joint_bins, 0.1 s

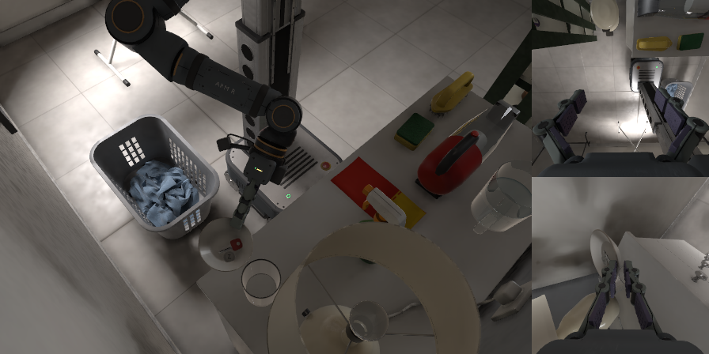R joints -26 66 117 12 -88 3, 383 -538 135, 20 -70 -69, -40 58 -71, 11. L joints -2 134 119 130 -69 22, 402 337 380, 0 0 -100, 0 -100 0, 106. Torso joints 858. Camera 670 -729 869, -38 35 -86, 67 74 1

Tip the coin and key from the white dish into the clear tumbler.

128 128 128 128 128 128 0 128 128 128 128 128 128 255 128
